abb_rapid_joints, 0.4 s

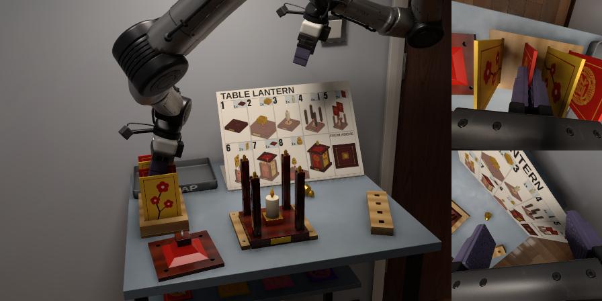R joints 11 44 -33 138 -151 102 32, 364 -240 369, 34 -3 -94, 32 -94 14, 94. L joints 47 29 -89 75 36 -70 -67, 514 228 138, 21 27 -94, 78 -63 -1, 3. Torso joints 620. Base. Camera -301 895 593, 61 -70 -36, -77 -64 -6
T_ROB_R: MoveAbsJ [10.7,44.0,-32.7,138.0,-151.0,102.1,31.7], vmax, fine, tool0;
T_ROB_R: g_MoveTo 94.0;
T_ROB_L: MoveAbsJ [47.5,29.5,-89.4,75.1,36.1,-69.6,-66.9], vmax, fine, tool0;
T_ROB_L: g_MoveTo 3.2;
Set_torso [620.0];
Set_base [0.0,0.0,0.0];

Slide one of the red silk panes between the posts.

T_ROB_R: MoveAbsJ [10.6,44.1,-32.7,137.9,-151.1,101.9,31.6], vmax, fine, tool0;
T_ROB_L: MoveAbsJ [50.9,33.1,-89.3,83.6,38.9,-74.9,-65.5], vmax, fine, tool0;
T_ROB_L: g_MoveTo 0.0;
Set_torso [620.8];
Set_base [-0.1,-0.1,0.0];
